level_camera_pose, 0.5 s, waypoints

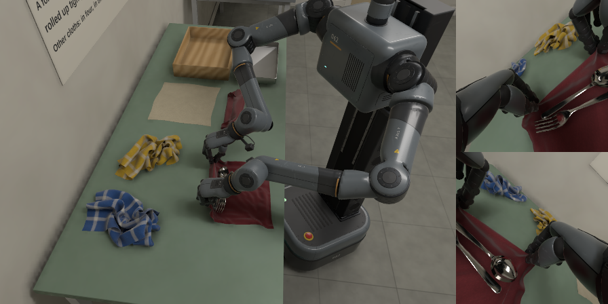R -47 915 813, -15 99 -1, -99 -15 0, 0, tips 16 39 125, 24 52 125, 6 51 125, -14 43 56. L -56 915 634, -14 99 2, 98 14 -16, 0, tips 16 -38 124, 24 -50 125, 6 -50 125, -14 -42 56. Base. Camera 963, 1 73 68, 100 -1 0
R488729453485599499401485500000t500500500i500500500m500500500r500500500 L486729409486599502598514484000t500500500i500500500m500500500r500500500 B500500500

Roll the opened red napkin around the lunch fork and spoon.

R489728453483599499401483500000t504526490i499486495m500490495 L487728408482598503597518483000t504475490i499514494m500512493
